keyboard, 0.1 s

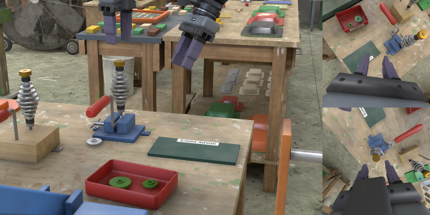R -113 245 1262, 0 100 0, -57 0 -82, 50. L 53 294 1194, -43 87 -25, -50 0 87, 38. Base. Camera 513, 0 33 94, 100 0 0

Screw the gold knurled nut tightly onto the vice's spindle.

R> r1
